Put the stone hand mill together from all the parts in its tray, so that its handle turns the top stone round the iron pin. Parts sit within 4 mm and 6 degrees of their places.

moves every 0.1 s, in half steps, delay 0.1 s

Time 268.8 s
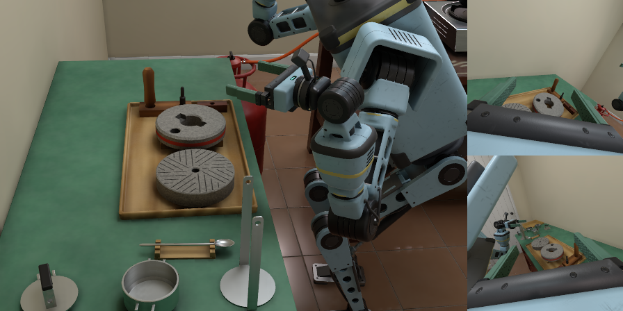C534 R513613645460508409408495540110e528682716 L506632516417506555555494583110e570704490

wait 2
L496502502
L492502506502502498500
L488502510504504496500e486498504
L482504513506506494500e478498507
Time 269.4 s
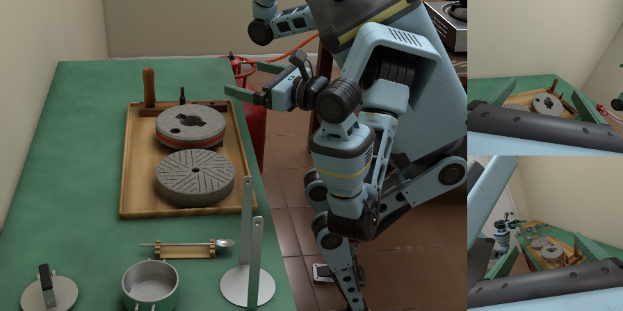C534 R513613645460508409408495540110e528682716 L505632517417507556556492583110e570704490

L477506519508508492500e474498509
L473506525508510490500e472496509
L471506529508510488500e468494509
L467508535508512486500e464494511
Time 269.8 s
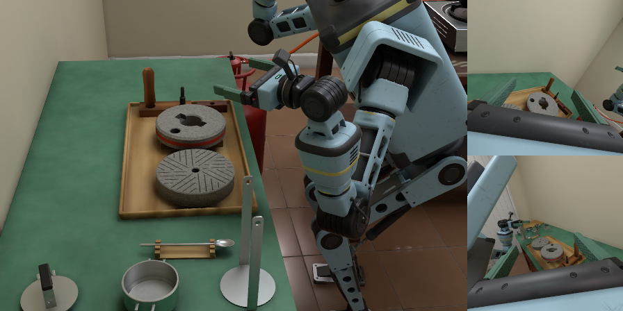C534 R513613645460508409408495540110e528682716 L500634521422509562560484578110e564703492

L463510543508514486500e460492513
L459510549506514484500e456490515
L460510557505514482500e452488517
L460510563503516480500e451484519
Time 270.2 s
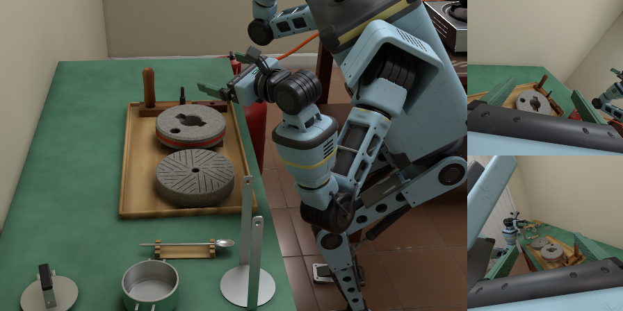C534 R513613645460508409408495540110e528682716 L492636531430515570565473571110e556702495

L460512569501516478500e451482519
L460514575499516478500e449478520
L462516581497516478500e447476522
L466516585493514476500e447472524
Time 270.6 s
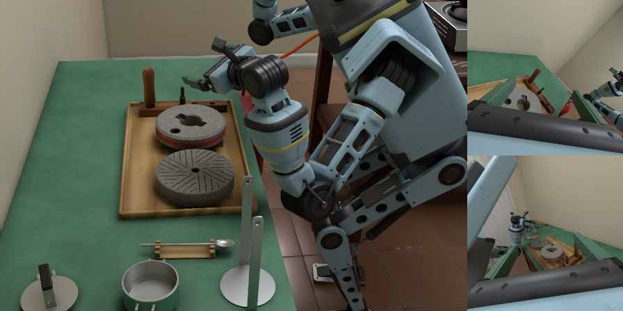C534 R513613645460508409408495540110e528682716 L483639547442525578568462563110e545698499

L471518589489512476500
L475520591487512476500
L479524591485510476500
L481526589481508479500e451458525
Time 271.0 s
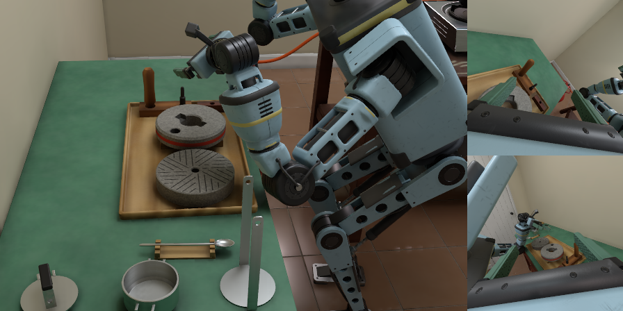C534 R513613645460508409408495540110e528682716 L477643566456540580566454560110e533691505

L484530584477506481500e455454523
L488532578475504481500e457452523
L490536572473502483500e461452525
L490538562472500485500e465454525
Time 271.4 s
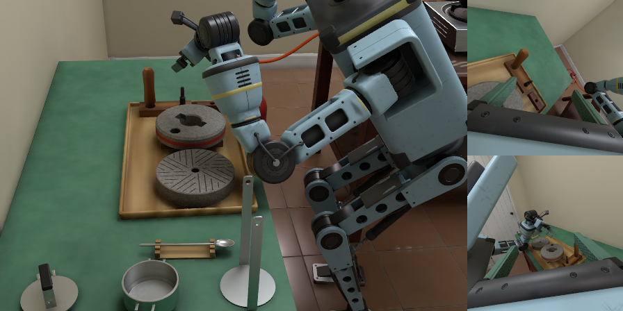C534 R513613645460508409408495540110e528682716 L473650584466560573561455565110e523681510

L492538554472496489500e467452525
L491538546470494491500e471454523
L491538538470494493500e475454523
L491536530472492495500e479456521
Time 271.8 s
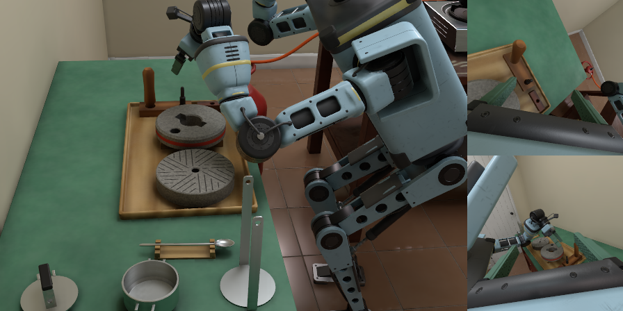C534 R513613645460508409408495540110e528682716 L471658595470577556556466576110e516671516

L491536522472490495500e481458519
L488532514474490497500e482460517
L488528508476490501500e486464516
L488524504478490503500e488466514
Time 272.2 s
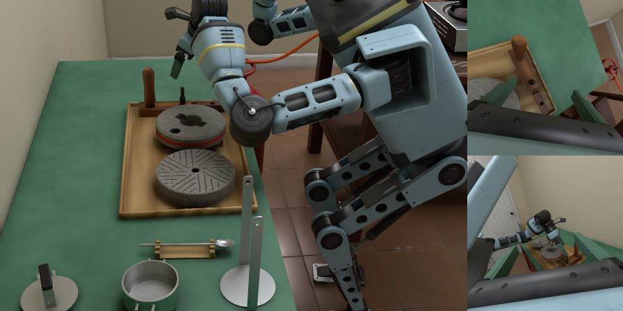C534 R513613645460508409408495540110e528682716 L469666600469587538549481585110e512662520

L488520500480490503500e490470512
L490518496482492501500e492474512
L490512496486492502500e494478510
L492510496488494502500e496482506
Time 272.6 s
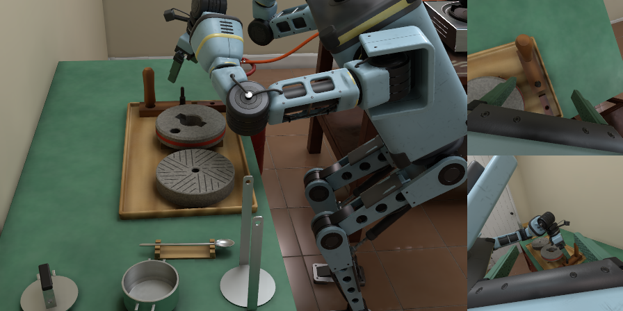C534 R513613645460508409408495540110e528682716 L466670599466591522543494590110e510656523

L494508496492496502500e496488506
L496504498494496500500e498492504
hold
L500500500
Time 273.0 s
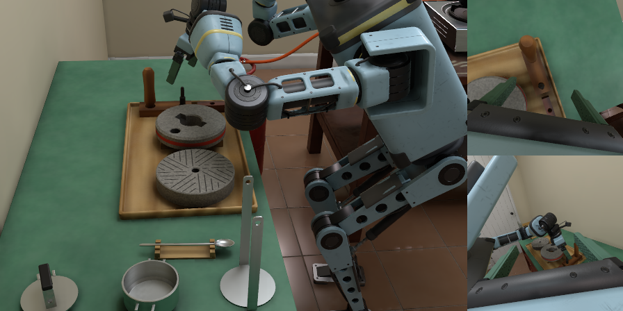C534 R513613645460508409408495540110e528682716 L465671599464592516540500592110e509653524

hold
hold
L500512500500500500460
L500524498500500500460
L498530496500500500460
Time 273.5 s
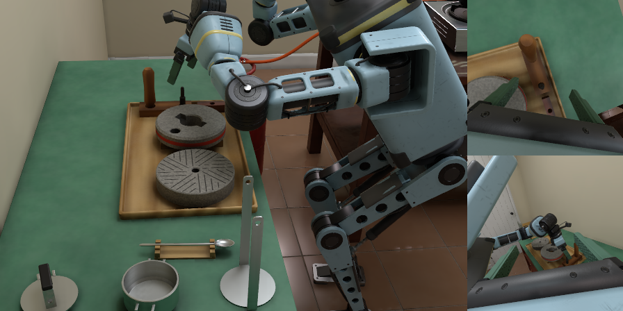C534 R513613645460508409408495540110e529682716 L465673599464592515540500592095e509653524

L498528496500500502460
L500530498500500500465
L500534500
L500540500
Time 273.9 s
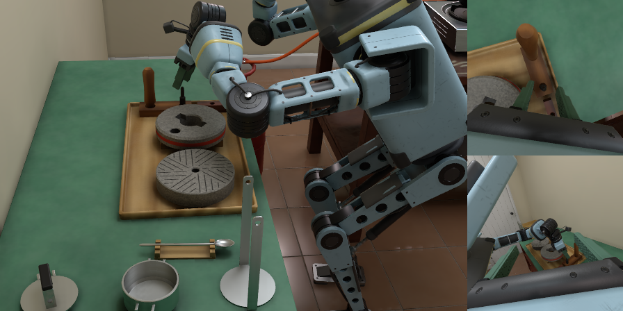C534 R513613645460508409408495540110e529682716 L465680598464592516540500592039e510657523

L500544500
L500544500
L500540500
L500528500
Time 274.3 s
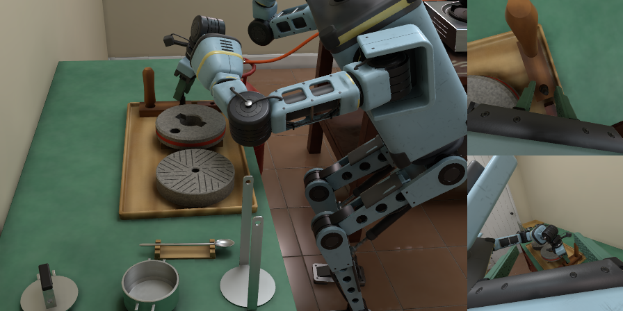C534 R513613645460508409408495540110e529682716 L465689598464592515540500592038e511662522

L500512500
L500504498
hold
L500500500
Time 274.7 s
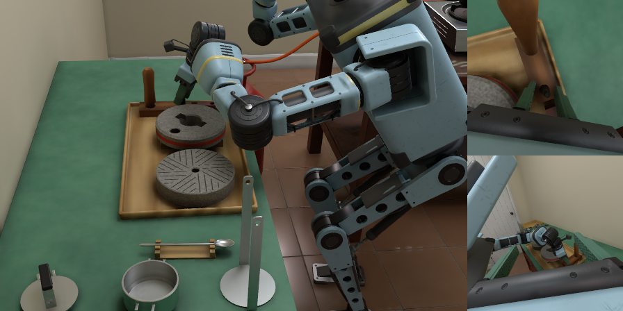C534 R513613645460508409408495540110e529682716 L465692598464592516540500592038e512664521

hold
L500500500500500500462
hold
hold
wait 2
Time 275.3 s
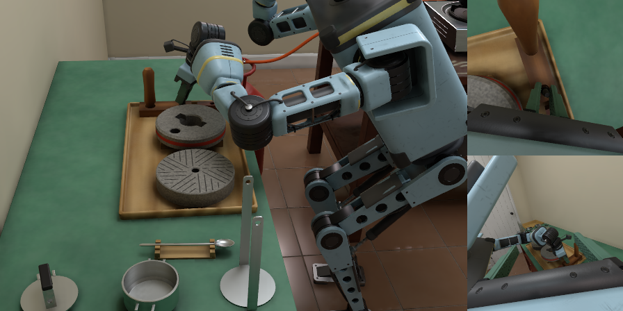C534 R513613645460508409408495540110e529682716 L465692598464592516540500592016e512664521

hold
L500496500
L500478500
L500456500
L500442498
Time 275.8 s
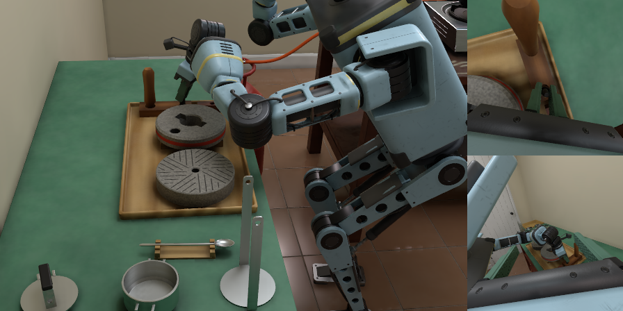C534 R513613645460508409408495540110e529682716 L465689598464592516540500592015e511663521

L502436490500498500500
L505436472500494500500
L509444452500490500500
L510462428500484500500e514470446
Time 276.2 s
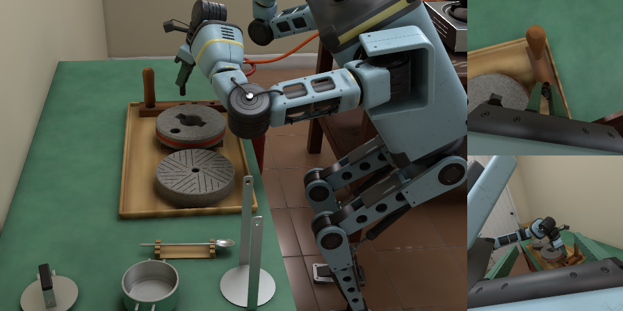C534 R513613645460508409408495540110e529682716 L466675594464592515537500593015e510656521

L513482412500478500500e526470423
L515496402500476500500e536482417
L517500397500476500500e542498421
L517502395500476500500
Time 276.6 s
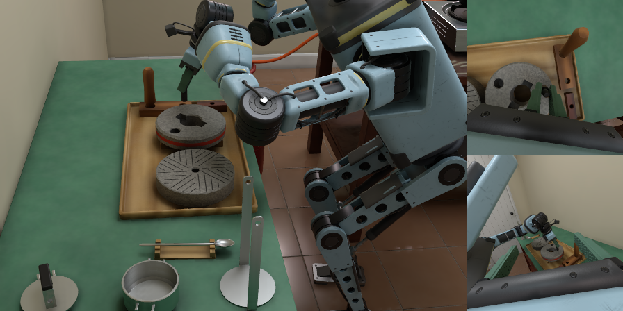C534 R513613645460508409408495540110e528682716 L469672575461592509522500597015e515651506

L517504395498474500500
L517504397498474498500
L517502397500476498500
L517502395500476500500
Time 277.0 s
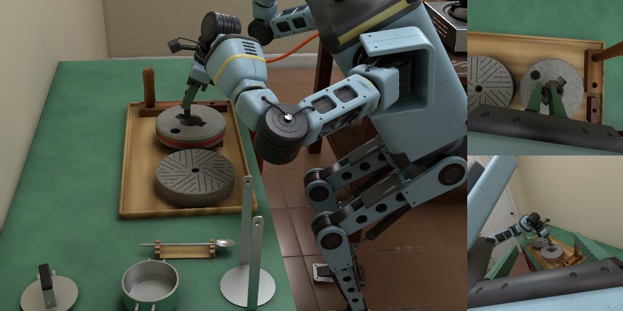C534 R513613645460508409408495540110e528682716 L472672552461592502504500600015e526652491

L517502395500476500500
L517502397500476500500
L517502399498476500500
L517504405498478500500
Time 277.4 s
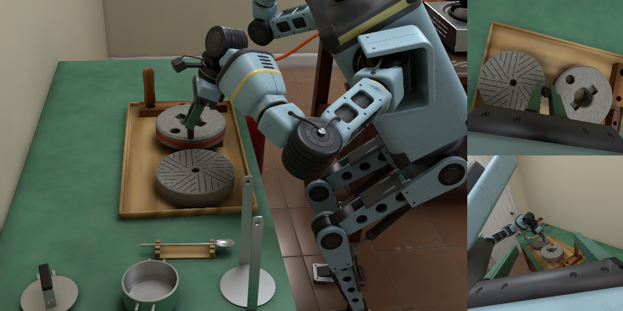C534 R513613645460508409408495540110e528682716 L476673530461592495486500599015e539652478

L515506414500480500500
L510518438500486500500e547492473
L507528464500492500500
L504524484
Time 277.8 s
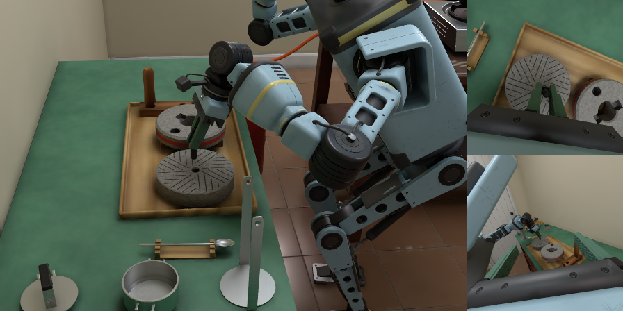C534 R513613645460508409408495540110e528682716 L479676514462592490473500596015e552651470

L502512496
L500504500
hold
hold
L502508500
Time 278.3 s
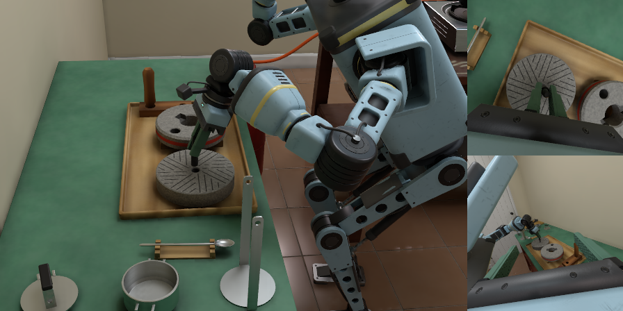C534 R513613645460508409408495540110e528682716 L479679513462592489473500596015e554651469

L504516500
L504520498
L502520498
L500522500
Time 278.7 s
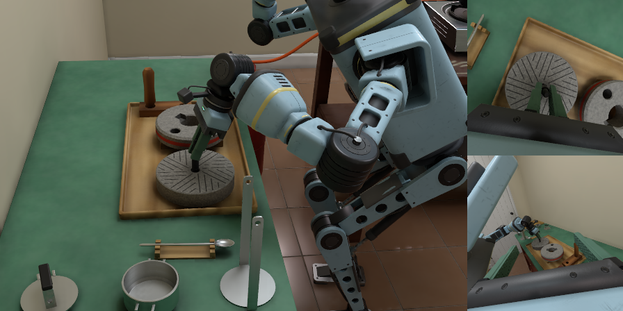C534 R513613645460508409408495540110e528682716 L480681512462592489473500596015e555652468

L500522500
L500524500
L500524500
L502522500
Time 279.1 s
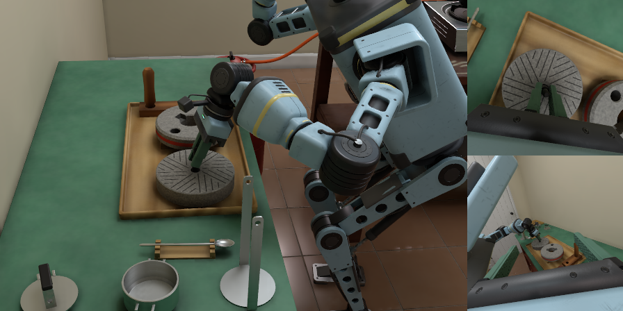C534 R513613645460508409408495540110e528682716 L480686512462592490473500596015e556653468

L502518500
L500512500
hold
hold
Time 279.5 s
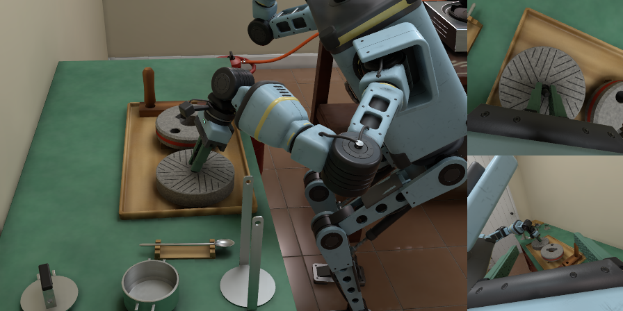C534 R513613645460508409408495540110e528682716 L480689512461592489473500596015e557654468

L500512500500500498510
L500512500500500498509
hold
hold
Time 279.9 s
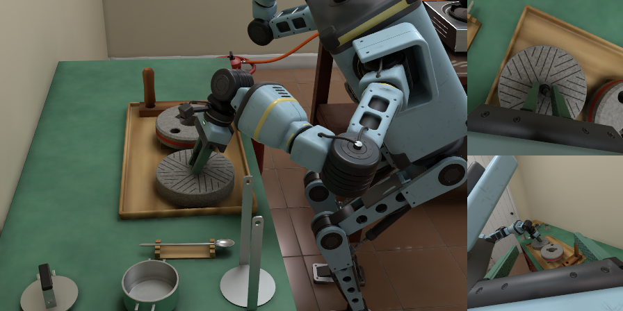C534 R513613645460508409408495540110e528682716 L480690512462592489473500596024e557654468

L498492498
L498468498
L498444502
L500432508
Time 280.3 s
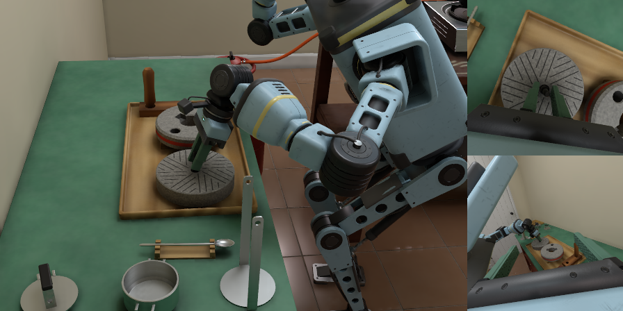C534 R513613645460508409408495540110e528682716 L480685512462592489473500596024e556653468

L499440518502494498500
L497462534504484492500
L494482552508476488500e437494536
L492496568510472486500e431486542
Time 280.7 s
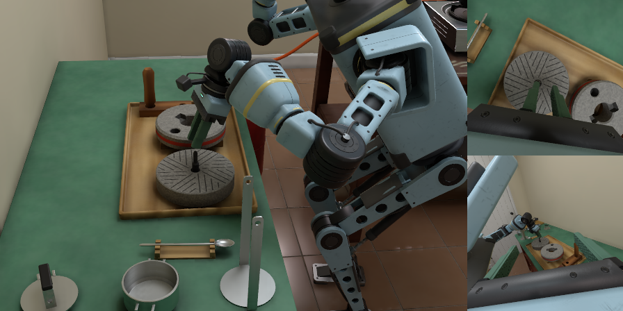C534 R513613645460508409408495540110e528682716 L479675518466593489465499594024e549651471

L490500576510468486500e433476544
L490502578510468486500e437472546
L490500578512468486500e441466550
L492504578512468484500e447462550
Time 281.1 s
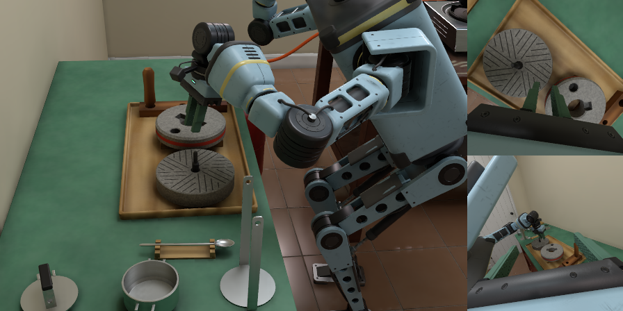C534 R513613645460508409408495540110e528682716 L477675534479597490444497583024e535647481

L492502580512468486500e451460551
L492502580512468486500e457462549
L490502576512468486500e460464553
L490502572512470486500e465478549
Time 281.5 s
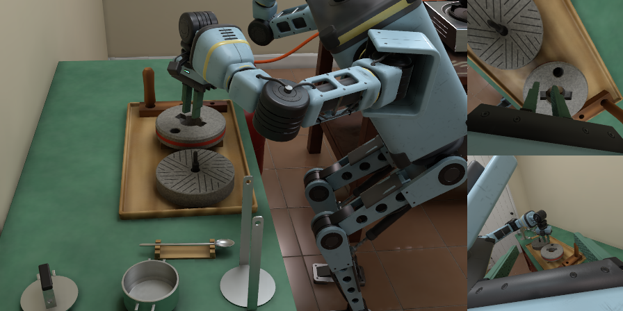C534 R513613645460508409408495540110e529682716 L476675551492600495426498567024e525639492

L494510560510476490500e473496539
L497526538506484494500e483510525
L497526520502492496500
L498516506
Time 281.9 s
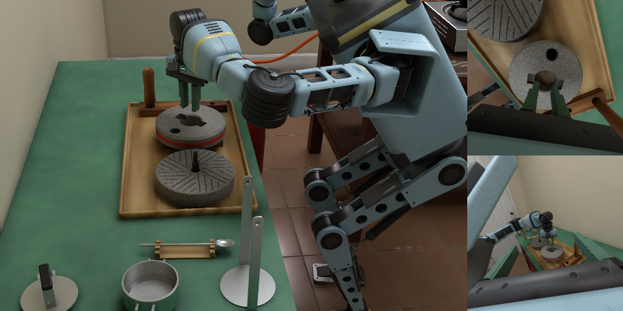C534 R513613645460508409408495540110e528682717 L474678562500600500416500554024e519637500

L500510502
hold
hold
hold
L502516500
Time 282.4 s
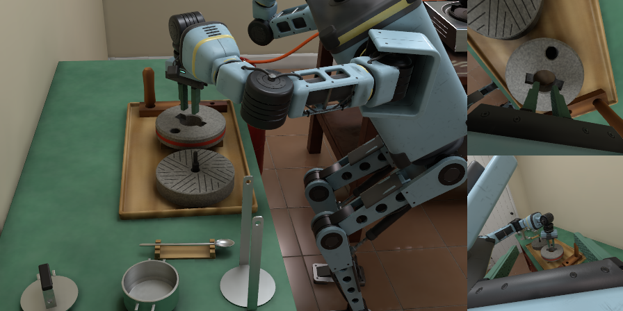C534 R513613645460508409408495540110e528682716 L474680562500600500416500554024e518638501

L502532500
L502544500
L502544500
L502542500
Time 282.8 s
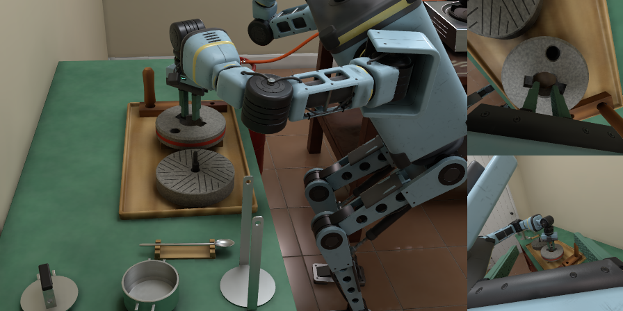C534 R513613645460508409408495540110e528682716 L474686563500600500416500554024e518641501

L500536500
L500524500
L500510500
hold
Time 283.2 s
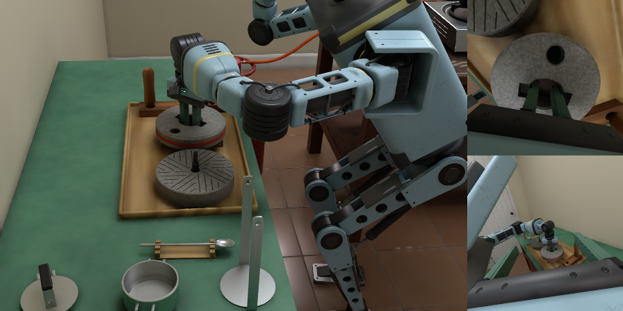C534 R513613645460508409408495540110e528682716 L475694563500600500416500554024e518645500

hold
L500500500500500500538
L500498500
L500496500
L500492500
L500482500500504500500
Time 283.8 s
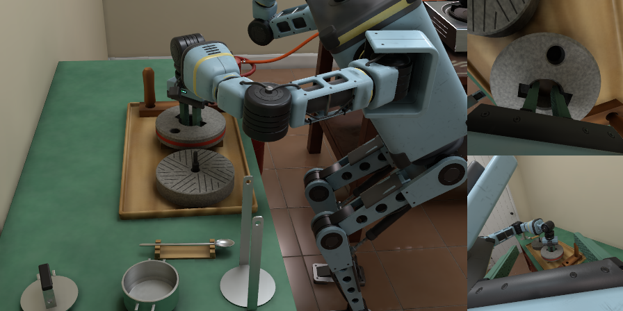C534 R513613645460508409408495540110e528682716 L474693563500600500416500554024e518644500

L500470500500510500500
L500462500502522500500
L500448502502532502500
L498436502500538502500
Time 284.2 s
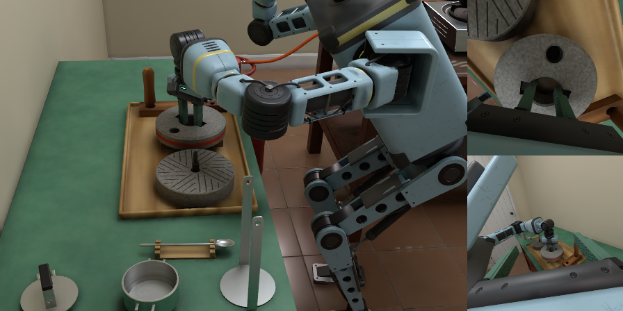C534 R512613645460508409408495540110e528682716 L475691562501600500421501561035e518643500

L500438502500538500500
L500444498502538500500
L502448492502538502500
L504454486500536502500
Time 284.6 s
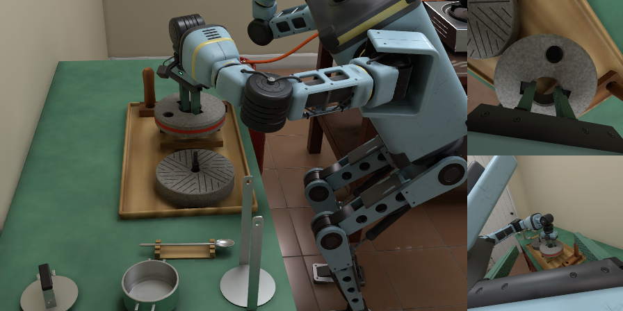C534 R512613645460508409408495540110e528682716 L474681562501600500442500581035e518639501

L505458480500536500500
L503466476500538500500e512478486
L505470470500538502500e515484480
L507474466500536502500e517492477
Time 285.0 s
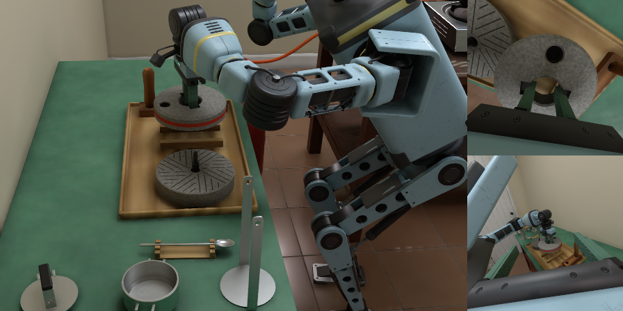C534 R512613645460508409408495540110e528682716 L475675558500600500468500595035e520636498

L507478460500536500500e521486473
L507482458500536500500e523474473
L507484458500536500500e523484473
L507478460502536500500e523488475
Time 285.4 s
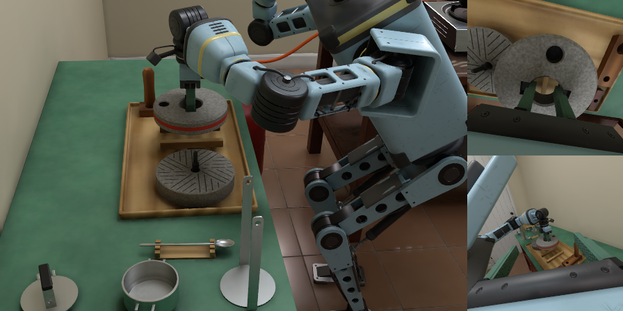C534 R512613645460508409408495540110e529683716 L476673550500600500496500600035e525634492

L507480458500538500500e521494477
L507480458500538502500
L507482458500536500500
L507480458500536500500
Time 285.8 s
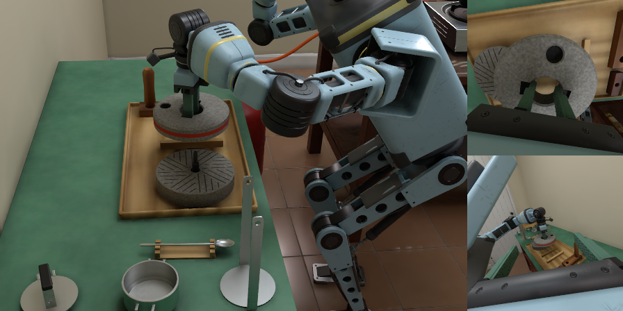C534 R512613645460508409408495540110e529682716 L477671540500600500525500597035e530634487

L507480458500536500500
L509482458500538500500
L509482458500538500500
L507482460500536500500
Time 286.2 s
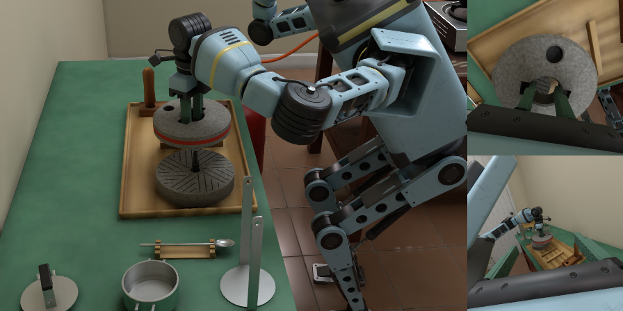C534 R512613645460508409408495540110e529682716 L478670531500600500552500586035e534635482

L507480460500536500500
L507480458500536500500
L507482458500536500500
L507484460500538500500
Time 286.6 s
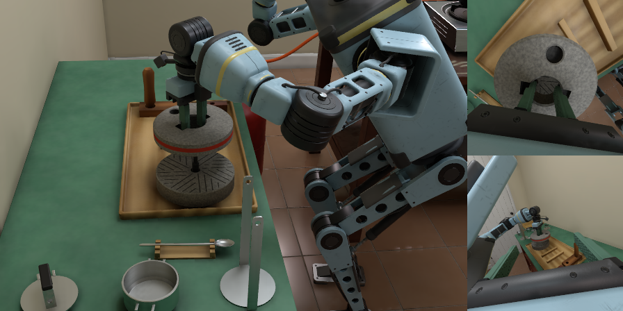C534 R512613645460508409408495540110e529682716 L479669522500600500574500567035e539635478

L507488464500538502500
L505496474500536502500
L506506484500536500500
L504518494500536500500
